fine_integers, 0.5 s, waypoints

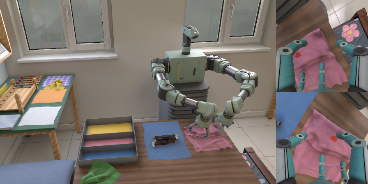R 499 -32 57, -43 -1 -90, -1 100 0, 90, tips 0 -53 147, 45 26 147, -46 27 146. L 490 114 56, -44 -1 -90, -2 100 0, 90, tips 0 53 147, 46 -26 147, -46 -27 146. Base. Camera 1656 -543 973, -88 10 -47, 12 99 -2
49902,-3180,5663,199,-26930,27,8961,0,-5282,14672,4539,2600,14696,-4619,2657,14648,49015,11385,5626,247,-26907,62,9005,0,5251,14680,4594,-2606,14706,-4645,-2703,14629,0,0,0

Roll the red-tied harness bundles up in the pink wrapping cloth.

60591,-3634,5584,231,-30728,-126,9045,0,-5248,14669,4484,2544,14659,-4676,2636,14654,60179,10000,5418,251,-30681,260,9078,0,5270,14679,4671,-2649,14666,-4670,-2661,14662,-6,-12,-1
